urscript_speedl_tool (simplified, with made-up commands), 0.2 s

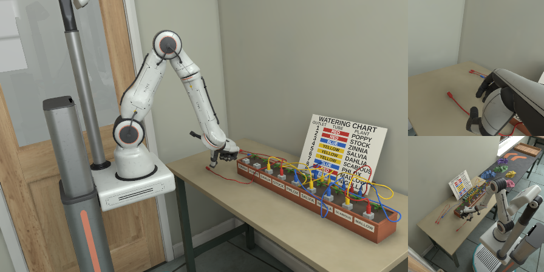R 5 671 1530, -20 91 36, 60 -18 78, 15, tips 25 41 155, 25 93 156, 9 62 105, -14 57 94, -31 56 85. Base. Camera 1558, -3 33 94, 100 10 0

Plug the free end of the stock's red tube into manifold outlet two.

speedl(in_tool([0.099, 0.052, 0.181, 0.08, 0.42, 0.97]), a=5)
rq_move(227)
set_thumb([0.000, 0.000, 0.000])
set_index([0.000, 0.000, 0.000])
set_middle([0.000, 0.000, 0.000])
set_ring([0.000, 0.000, 0.000])
set_little([0.000, 0.000, 0.000])
set_base([0.000, 0.000, 0.00])
